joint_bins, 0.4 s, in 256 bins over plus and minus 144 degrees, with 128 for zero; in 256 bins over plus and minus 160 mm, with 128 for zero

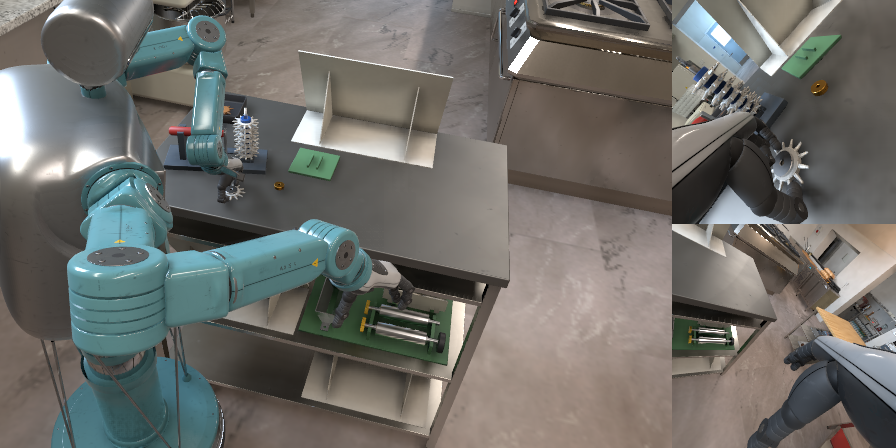R joints 39 120 -39 128 92 -38 27, 386 -442 197, 0 0 -100, 100 0 0, 96, tips 15 -12 123, 21 106 124, 4 106 125. L joints 101 22 -127 131 57 -97 164, 360 172 0, -1 1 -100, -67 -74 0, 34, tips 15 -13 110, 15 -80 110, 6 -44 74. Torso joints 292. Base. Camera 2 -919 904, 40 64 -66, 88 -46 9

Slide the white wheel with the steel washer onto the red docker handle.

128 128 128 128 128 128 128 255 128 128 128 128 128 128 128 128 128 127 128 128 128 127 128 128 68 129 123 125 129 133 126 128 128 128 127 128 128 128
